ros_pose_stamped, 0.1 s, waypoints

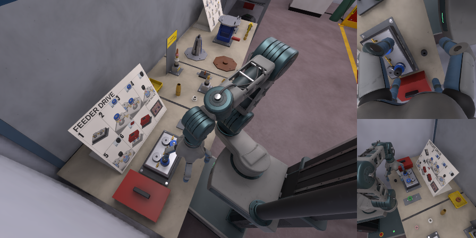R 284 186 912, 0 0 -100, -54 84 0, 142, tips 0 -80 158, 81 0 158, 0 80 158, -81 0 158. Base. Camera 209 423 1529, 28 -50 -82, -81 -59 7
pose: {position: {x: 0.2836, y: 0.1859, z: 0.9116}, orientation: {x: -0.280, y: 0.960, z: 0.001, w: 0.002}}
gripper: {position: 0.1416}
thumb: {thumb_x: 0.0000, thumb_y: -0.0801, thumb_z: 0.1577}
index: {index_x: 0.0812, index_y: 0.0000, index_z: 0.1576}
middle: {middle_x: 0.0000, middle_y: 0.0804, middle_z: 0.1577}
ring: {ring_x: -0.0812, ring_y: 0.0000, ring_z: 0.1576}
base: {forward: 0.0000, left: 0.0000, turn_left: 0.000}

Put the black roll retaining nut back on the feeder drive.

pose: {position: {x: 0.2546, y: 0.2010, z: 0.8806}, orientation: {x: -0.403, y: 0.915, z: -0.003, w: 0.000}}
gripper: {position: 0.1081}
thumb: {thumb_x: 0.0000, thumb_y: -0.0616, thumb_z: 0.1577}
index: {index_x: 0.0636, index_y: 0.0000, index_z: 0.1577}
middle: {middle_x: 0.0000, middle_y: 0.0630, middle_z: 0.1577}
ring: {ring_x: -0.0636, ring_y: 0.0000, ring_z: 0.1577}
